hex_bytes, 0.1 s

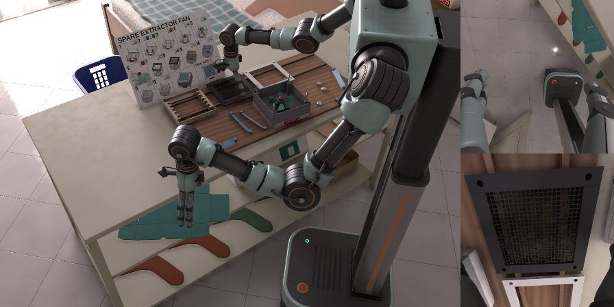R -16 1163 1548, 0 100 0, -46 0 89, 126, tips 0 -100 127, 12 100 130, -12 100 130. L -129 1021 809, 0 100 0, 20 0 98, 126, tips 0 75 145, 12 -74 147, -12 -74 147. Base. Camera 1214, -1 71 70, 100 2 0

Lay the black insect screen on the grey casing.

8007FC812800800800000800800800800800800800800800800800800800800800000800800800800800800800800800800800800
